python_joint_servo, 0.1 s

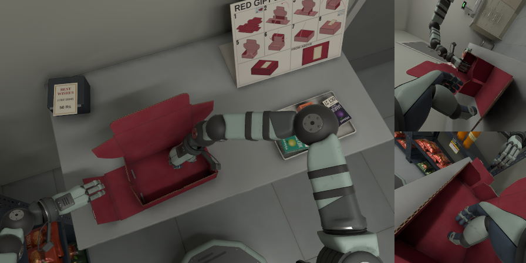R joints 103 21 56 91 35 -15 -95, 492 -47 43, -3 -20 -98, 17 96 -20, 27, tips 12 20 104, 18 59 105, 4 59 105, -10 60 102. L joints 114 56 30 89 -9 -50 -119, 503 240 111, 21 -37 -90, 5 93 -37, 52, tips 13 -7 104, 18 -72 105, 3 -71 105, -11 -72 102. Torso joints 782. Base. Camera 239 54 1038, 31 -17 -93, -44 -90 2
right.servo_j([1.794, 0.371, 0.978, 1.587, 0.603, -0.256, -1.656])
right.gripper.move(0.027)
right.move_thumb(0.012, 0.020, 0.104)
right.move_index(0.018, 0.059, 0.105)
right.move_middle(0.004, 0.059, 0.105)
right.move_ring(-0.010, 0.060, 0.102)
left.servo_j([1.997, 0.979, 0.516, 1.548, -0.163, -0.874, -2.082])
left.gripper.move(0.052)
left.move_thumb(0.013, -0.007, 0.104)
left.move_index(0.018, -0.072, 0.105)
left.move_middle(0.003, -0.071, 0.105)
left.move_ring(-0.011, -0.072, 0.102)
torso.move(0.782)
base.move(0.000, 0.000, 0.000)

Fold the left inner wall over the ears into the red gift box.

right.servo_j([1.740, 0.347, 0.952, 1.552, 0.567, -0.223, -1.667])
right.move_ring(-0.010, 0.059, 0.102)
left.servo_j([1.838, 0.947, 0.625, 1.302, -0.191, -1.145, -1.925])
left.gripper.move(0.053)
left.move_ring(-0.010, -0.073, 0.102)
